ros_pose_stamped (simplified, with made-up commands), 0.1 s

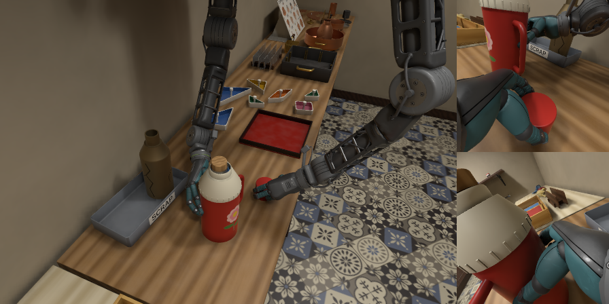R 393 81 107, -1 88 -48, 100 1 0, 96, tips 15 -14 122, 21 102 125, 5 100 126, -12 96 123. L 185 108 33, -10 -63 -77, -99 17 -1, 60, tips 15 -5 125, 24 -79 125, 6 -79 124, -10 -40 62. Base. Camera 815 550 802, -55 -55 -63, -72 70 3
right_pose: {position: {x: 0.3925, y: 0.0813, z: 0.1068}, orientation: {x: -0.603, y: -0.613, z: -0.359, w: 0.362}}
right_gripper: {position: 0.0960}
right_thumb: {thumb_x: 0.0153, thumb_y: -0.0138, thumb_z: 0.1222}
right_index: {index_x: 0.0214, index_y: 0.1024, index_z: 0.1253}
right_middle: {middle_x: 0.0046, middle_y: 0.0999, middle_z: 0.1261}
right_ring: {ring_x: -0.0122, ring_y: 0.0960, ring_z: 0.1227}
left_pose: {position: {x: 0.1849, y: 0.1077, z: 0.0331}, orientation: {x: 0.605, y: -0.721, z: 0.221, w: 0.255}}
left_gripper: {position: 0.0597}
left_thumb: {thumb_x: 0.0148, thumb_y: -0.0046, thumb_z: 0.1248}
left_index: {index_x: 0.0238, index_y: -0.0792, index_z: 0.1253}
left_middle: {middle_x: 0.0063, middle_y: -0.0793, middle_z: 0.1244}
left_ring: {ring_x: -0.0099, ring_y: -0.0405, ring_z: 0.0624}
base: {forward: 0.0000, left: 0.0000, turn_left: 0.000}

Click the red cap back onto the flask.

right_pose: {position: {x: 0.3924, y: 0.0813, z: 0.1069}, orientation: {x: -0.603, y: -0.613, z: -0.360, w: 0.361}}
right_gripper: {position: 0.0852}
right_thumb: {thumb_x: 0.0151, thumb_y: 0.0332, thumb_z: 0.1232}
right_index: {index_x: 0.0202, index_y: 0.0680, index_z: 0.1282}
right_middle: {middle_x: 0.0049, middle_y: 0.0788, middle_z: 0.1251}
right_ring: {ring_x: -0.0122, ring_y: 0.0901, ring_z: 0.1234}
left_pose: {position: {x: 0.1849, y: 0.1077, z: 0.0471}, orientation: {x: 0.605, y: -0.721, z: 0.221, w: 0.255}}
left_gripper: {position: 0.0447}
left_thumb: {thumb_x: 0.0188, thumb_y: -0.0512, thumb_z: 0.1148}
left_index: {index_x: 0.0215, index_y: -0.0547, index_z: 0.1194}
left_middle: {middle_x: 0.0059, middle_y: -0.0576, middle_z: 0.1186}
left_ring: {ring_x: -0.0099, ring_y: -0.0405, ring_z: 0.0594}
base: {forward: 0.0000, left: 0.0000, turn_left: -0.001}
